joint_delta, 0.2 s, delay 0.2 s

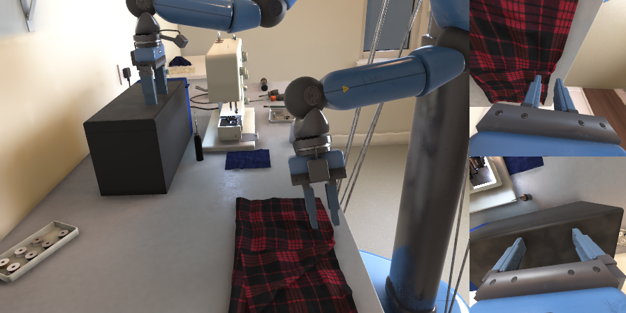R joints -22 38 65 0 -103 22, 606 1 218, 0 0 -100, 0 100 0, 94. L joints 16 -28 113 -21 -88 75, 218 341 61, -14 34 -93, -99 -3 14, 28. Torso joints 765. Camera 312 901 449, 10 -90 -42, -99 -8 -6

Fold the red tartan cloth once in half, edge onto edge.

R500500499500500500500 L529555501554457216517
